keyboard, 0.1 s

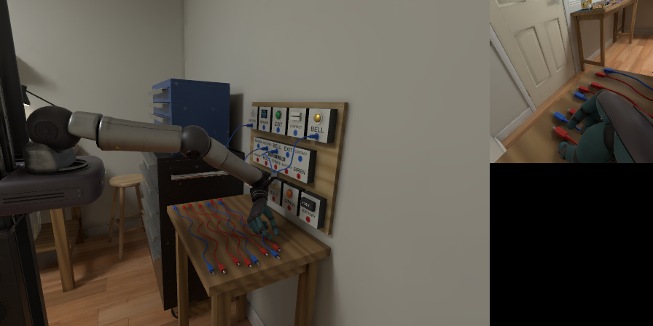R 109 418 748, 54 69 -48, -67 0 -75, 10, tips 15 29 124, 15 65 125, 7 43 74, -10 40 66, -21 39 59. Base. Camera 456, 1 23 97, 100 -4 0

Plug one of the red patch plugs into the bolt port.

> d2 f4 s9 x1
